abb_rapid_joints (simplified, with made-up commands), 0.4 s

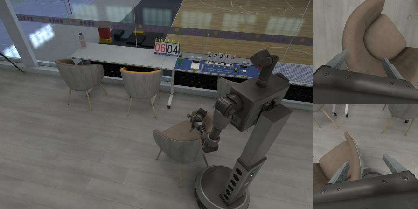R joints 15 28 -40 107 -61 -83 124, 444 -230 901, 44 -16 -88, -35 -94 -1, 100. L joints -3 6 -14 112 -46 -99 95, 386 199 899, 23 16 -96, 58 -81 1, 100. Torso joints 943. Base. Camera -504 1085 2269, 64 -37 -67, -50 -86 0
T_ROB_R: MoveAbsJ [14.8,27.6,-40.0,107.2,-61.0,-83.0,124.3], v10, fine, tool0;
T_ROB_R: g_MoveTo 100.2;
T_ROB_L: MoveAbsJ [-3.3,6.3,-13.6,112.0,-46.1,-99.3,95.3], v10, fine, tool0;
T_ROB_L: g_MoveTo 100.5;
Set_torso [942.7];
Set_base [0.0,0.0,0.0];

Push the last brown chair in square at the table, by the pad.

T_ROB_R: MoveAbsJ [8.7,18.6,-36.6,103.5,-55.7,-85.2,127.7], v200, fine, tool0;
T_ROB_R: g_MoveTo 110.0;
T_ROB_L: MoveAbsJ [-9.2,10.2,-6.8,109.6,-42.9,-86.0,97.0], v150, fine, tool0;
T_ROB_L: g_MoveTo 110.0;
Set_base [0.1,0.0,0.0];
